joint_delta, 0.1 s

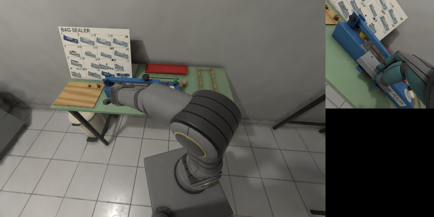R joints 89 -7 125 120 -53 39 90, 452 180 883, 15 -6 -99, 95 -25 16, 0, tips 13 32 104, 18 44 105, 4 43 105. Torso joints 415. Base. Head -15 55. Camera 9 140 1377, 55 -15 -82, -26 -97 0

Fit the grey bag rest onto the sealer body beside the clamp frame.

R499487496508492485518500t501510496i499494498m501496498 B500500500
